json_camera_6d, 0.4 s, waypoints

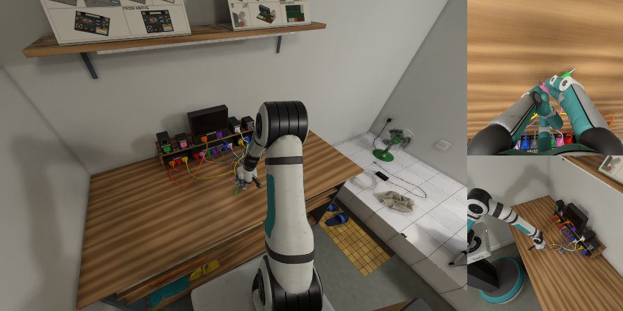R 53 158 986, -14 68 72, -92 -36 15, 23, tips 0 28 99, 13 -4 147, 9 12 148, -11 11 147, -13 -5 147. Base. Camera 835, 0 -73 -68
{"arm": {"position": [0.053, 0.158, 0.986], "rotation": [-0.361, 0.640, -0.678, -0.922, -0.356, 0.154], "gripper": 0.023, "thumb": [0.000, 0.028, 0.099], "index": [0.013, -0.004, 0.147], "middle": [0.009, 0.012, 0.148], "ring": [-0.011, 0.011, 0.147], "little": [-0.013, -0.005, 0.147]}, "base": [0.000, 0.000, 0.000]}

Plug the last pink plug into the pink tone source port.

{"arm": {"position": [0.037, 0.169, 0.968], "rotation": [-0.769, 0.435, -0.469, -0.631, -0.631, 0.451], "gripper": 0.007, "thumb": [0.000, 0.027, 0.099], "index": [0.013, -0.004, 0.147], "middle": [0.000, 0.011, 0.145], "ring": [-0.002, 0.011, 0.144], "little": [-0.013, -0.005, 0.147]}, "base": [0.000, 0.000, 0.000]}
